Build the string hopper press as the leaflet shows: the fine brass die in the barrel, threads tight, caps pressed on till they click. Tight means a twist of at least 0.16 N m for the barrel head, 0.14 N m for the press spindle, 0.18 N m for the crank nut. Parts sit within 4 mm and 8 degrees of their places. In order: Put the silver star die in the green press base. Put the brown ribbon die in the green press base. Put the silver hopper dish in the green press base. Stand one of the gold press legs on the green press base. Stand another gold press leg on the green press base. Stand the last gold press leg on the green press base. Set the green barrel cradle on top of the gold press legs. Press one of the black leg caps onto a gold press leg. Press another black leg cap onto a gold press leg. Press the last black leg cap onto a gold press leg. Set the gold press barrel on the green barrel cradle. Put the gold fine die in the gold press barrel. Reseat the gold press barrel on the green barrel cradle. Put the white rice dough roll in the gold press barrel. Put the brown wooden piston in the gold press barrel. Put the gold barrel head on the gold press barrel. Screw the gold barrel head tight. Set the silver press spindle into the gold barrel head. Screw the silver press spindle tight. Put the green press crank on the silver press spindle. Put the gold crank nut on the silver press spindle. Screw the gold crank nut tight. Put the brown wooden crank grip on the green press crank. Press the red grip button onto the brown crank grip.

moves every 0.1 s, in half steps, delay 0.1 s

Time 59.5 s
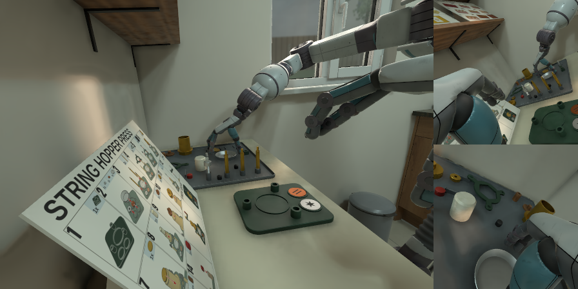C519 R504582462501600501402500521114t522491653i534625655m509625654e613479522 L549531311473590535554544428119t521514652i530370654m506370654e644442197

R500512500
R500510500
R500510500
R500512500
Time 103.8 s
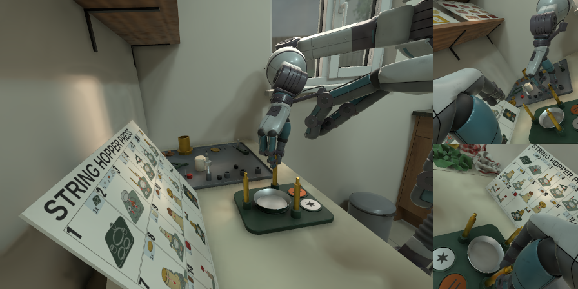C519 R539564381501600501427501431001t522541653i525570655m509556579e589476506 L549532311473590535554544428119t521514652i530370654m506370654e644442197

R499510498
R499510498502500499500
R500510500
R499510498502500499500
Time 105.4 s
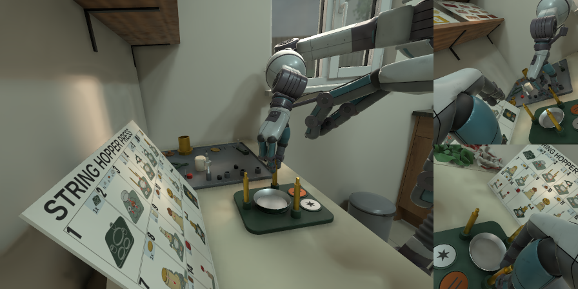C519 R539567381502600502427503431002t522541653i525571655m509556579e587477504 L549532311473590535554544428119t521514652i530370654m506370654e644442197

hold
Rt500499500i500501500
Rt500499500
Rt500497500i500502500
hold
Rt500499500m500500501
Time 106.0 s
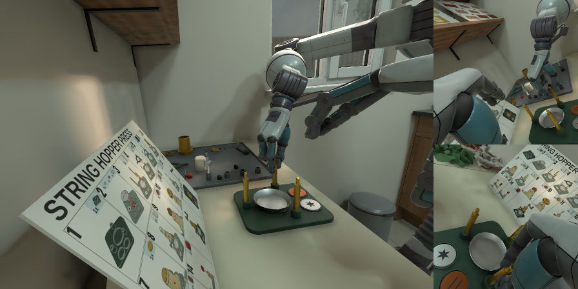C519 R539567381502600502427503431006t522538653i525573655m509556579e588477504 L549532311473590535554544429119t521514652i530370654m506370654e644442197

Rt501501500i500502500
Rt500502500i499503500m500499507
Rm500500507
R500496500m500500507
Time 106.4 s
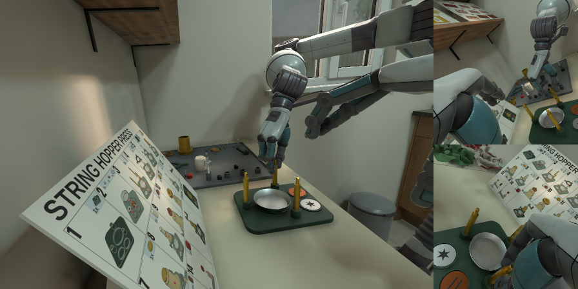C519 R539567381502600502427503431007t522538653i524576655m509555585e588477504 L549532311473590535554544428119t521514652i530370654m506370654e644442197

R500486500m500501505
R500472500m500500503
R500460500m500500503
R500454500m500499504
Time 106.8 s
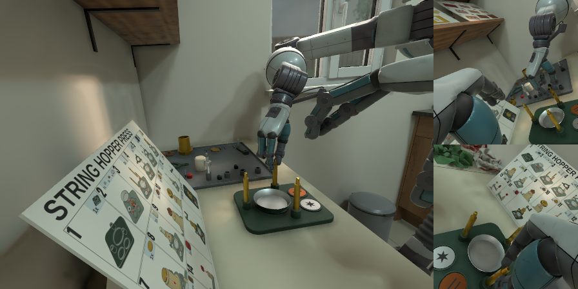C519 R539562381502600502427503431007t522539653i524577655m509555589e588475505 L549532311473590535554544428119t521514652i530370654m506370654e644442197

R500456500
R500466500
R500482500
hold
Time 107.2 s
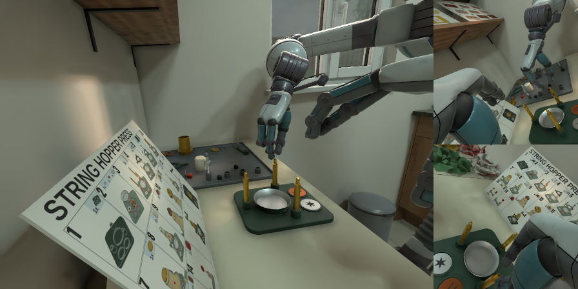C519 R539554381502600502427503431006t522539653i524577655m509554593e589472506 L549531311473590535554544428119t521514652i530370654m506370654e644442197

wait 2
Rt499500500i500502500
Rt499491502i500512502m499501510
Rt499473503i503528503m498511535
Rt500459501i504542500m498545556
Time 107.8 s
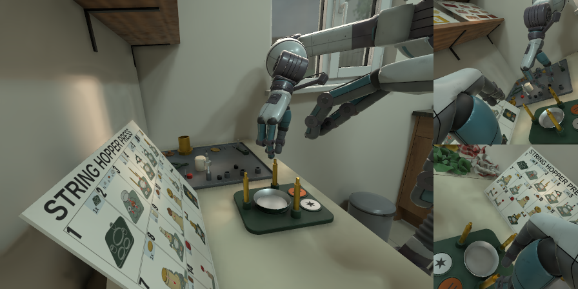C519 R539555381502600502427503431014t521534655i524584656m508554599e589472506 L549532311473590535554544429119t521514652i530370654m506370654e644442197

Rt501458497i508539497m501572549
Rt501471495i508525496m502564526
Ri506511497m502533504
Rm501512499
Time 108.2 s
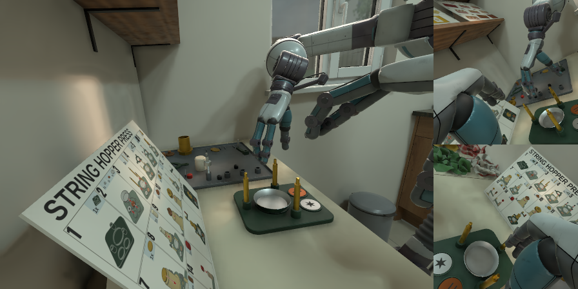C519 R539555381502600502427503431116t522489653i532628654m508624655e589472506 L549532311473590535554544428119t521514652i530370654m506370654e644442197

hold
R498500501t500506501i500501499m500498500
R487494509500504500500t500510501i500498499m500492500e501490502
R469490519500508500500t499512501i500495499m500488500e505486506
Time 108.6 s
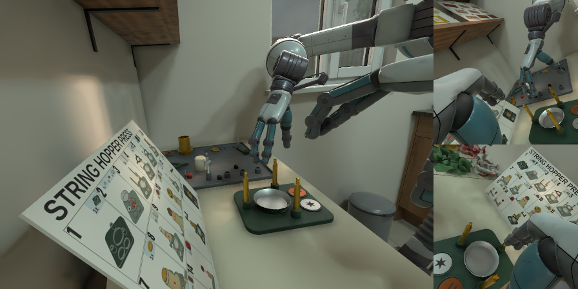C519 R538555381502600502427503432116t522490652i533624656m509627654e589471506 L549532311473590535554544428119t521514652i530370654m506370654e644442197

R453484531498512501500t499511500i500492499m500489500e509488508
R441484539497514500500t499511500i500491499m500489500e512492511
R427488548497518500500t500506500i500490500m500495500e511494509
R416490555498522501500t500506500i500495500m500495500e509496508
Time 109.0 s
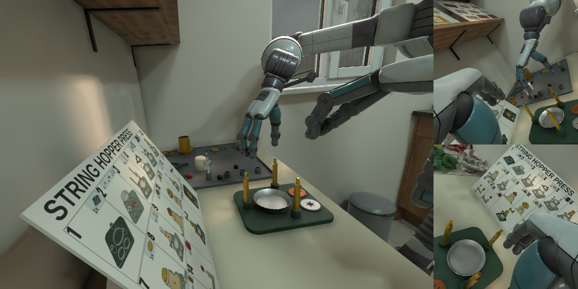C519 R528552388503600501421503438089t521504653i533614654m509613654e591469508 L549532311473590535554544429119t521514652i530370654m506370654e644442197

R410496561498522501500i500495500m500495500e507498505
R410502561498522501500t500505500i500499500m500498500e501502502
R407504560498524501500t500501500m500499500e497502497
R407504560498524501500i500499500m500499500e493504495
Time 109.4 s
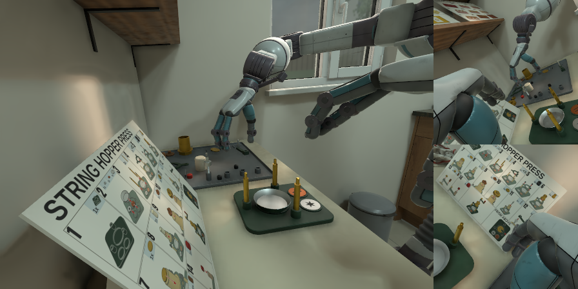C519 R509551400502600499412502452080t521509653i533609654m509609654e591469508 L549532311473590535554544428119t521514652i530370654m506370654e644442197

R407500560497524503500e492502494
R411506562498524501500e488506489
R407500560498522501500e485502486
R407502560498522501500e479504482
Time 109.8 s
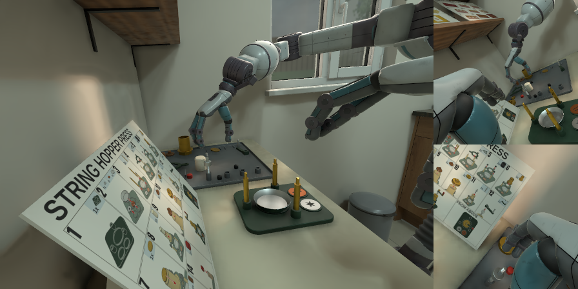C519 R490552413502600497405501468079t521508653i533608654m509608654e589469506 L549531311473590535554544429119t521514652i530370654m506370654e644442197

R410514561498524501500e477510480
R408514559497524503500e475510477
R410520558497522503500
R415538558500524503500
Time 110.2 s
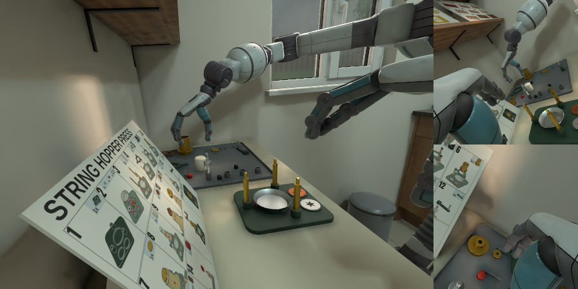C519 R470554425502600494401501484079t521508653i533608654m509608654e583472501 L549531311473590535554544428119t521514652i530370654m506370654e644442197

R419548553500524503500
R422556550500522503500e464528459
R428556545498520501500e466528458
R436552540500520503500e469530458
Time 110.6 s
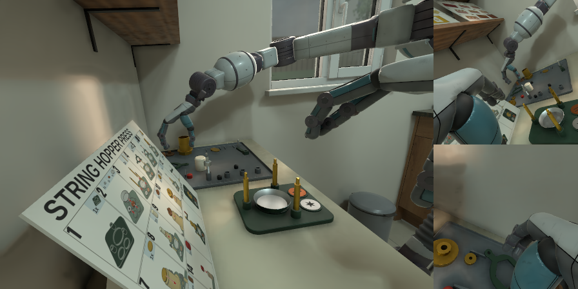C519 R454564437501600493400501500079t521508653i533608654m509608654e576477493 L549532311473590535554544428119t521514652i530370654m506370654e644442197

R448548532500518503500e474530461
R457544527500514503500e478528466
R473540518500510503500e483524475
R487538509501506502500
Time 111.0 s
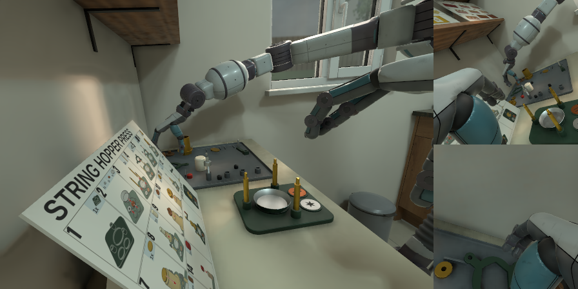C519 R443573443500600492401500511079t521508653i533608654m509608654e571483485 L549532311473590535554544428119t521514652i530370654m506370654e644442197

R494522502
hold
hold
hold
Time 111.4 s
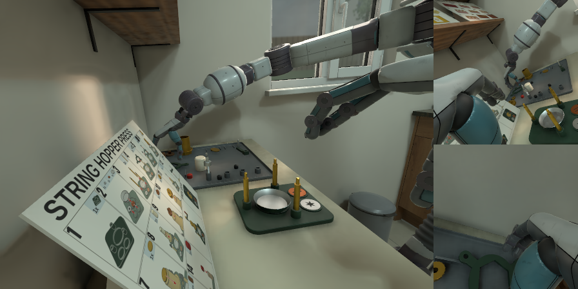C519 R442577444499600492401500513079t521508653i533608654m509608654e571485484 L549531311473590535554544428119t521514652i530370654m506370654e644442197

R502514499
R502528496
R502534496498500501500
R500526497
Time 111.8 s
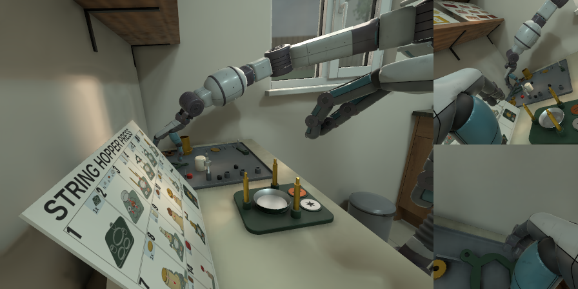C519 R442581443499600492401500513079t521508653i533608654m509608654e570487483 L549532311473590535554544428119t521514652i530370654m506370654e644442197

R502514499
R502504499
hold
hold
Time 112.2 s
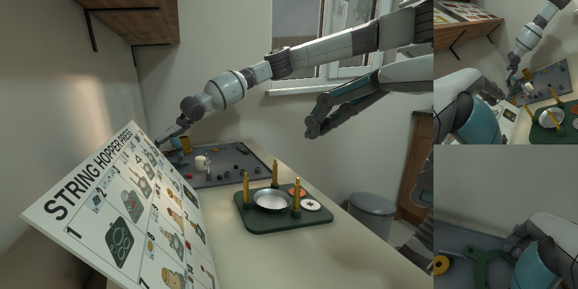C519 R442583443498600492401499513079t521508653i533608654m509608654e570488483 L549531311473590535554544428119t521514652i530370654m506370654e644442197

Rt500502500i500498500m500498500
Rt500506500i500495500m500495500
Ri500495500
Rt500505500i500495500m500495500
Rt500504500i500495500m501500500
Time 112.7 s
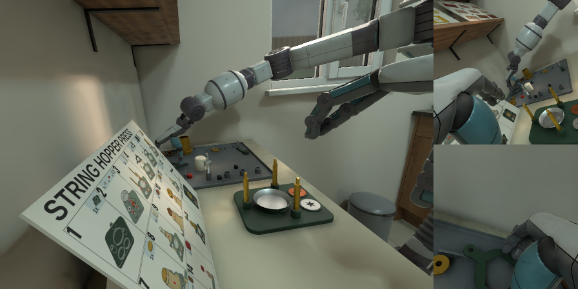C519 R442583443498600492401499513070t521513653i533604654m509604654e570488483 L549532311473590535554544428119t521514652i530370654m506370654e644442197

Rt500504500i500495500
Rt500504500i501500500m500501500
Rt500505500i500497500m500497500
Rt501517499i499491500m499491499
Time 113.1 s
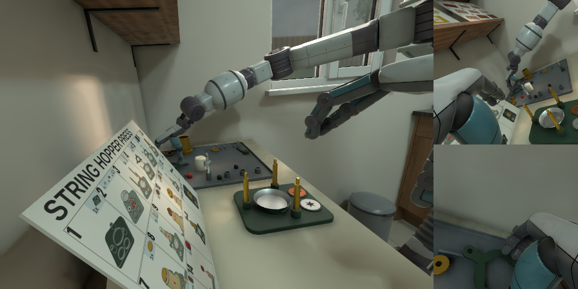C519 R442583443498600492401499513067t521515653i534602655m509603654e570488483 L549532311473590535554544428119t521514652i530370654m506370654e644442197

Rt502528496i499485499m499486498
Rt502531495i499484498m499484497
hold
hold
hold
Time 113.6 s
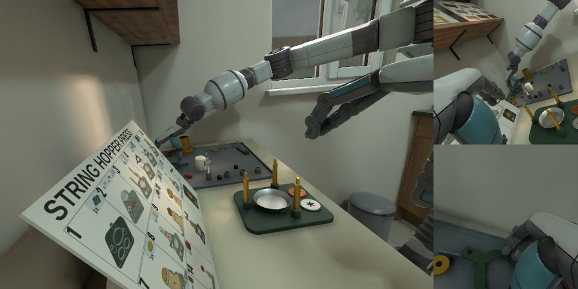C519 R442583443498600492401499513066t520515653i534601655m509603655e570488483 L549532311473590535554544429119t521514652i530370654m506370654e644442197

R500486500
R502472499500498500500
R508452493501494502500e506470516
R520438483503488500500e513462524
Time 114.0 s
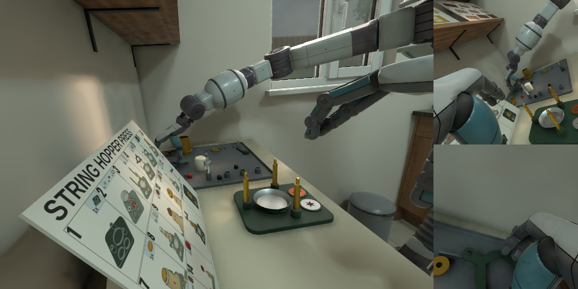C519 R442580443498600492401499512066t518515653i534600655m509603655e571485485 L549532311473590535554544428119t521514652i530370654m506370654e644442197

R533428468503484500500e518458532
R545424460502480499500e524458537
R556424451502478499500e530460540
R563424445502478499500e530460537
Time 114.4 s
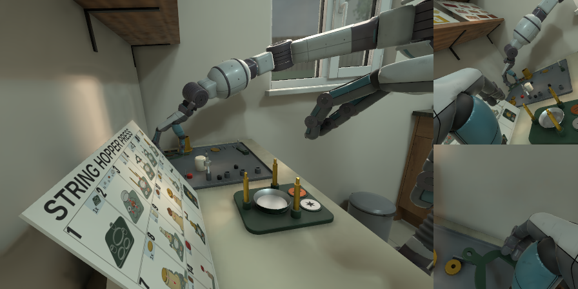C519 R450565436498600494400498500066t518515653i534600655m509603655e576477492 L549532311473590535554544429119t521514652i530370654m506370654e644442197

R572440437502478499500e526466533
R578450431502476499500e525472529
R583468428502476499500e521482524
R583480425500476497500e520486520
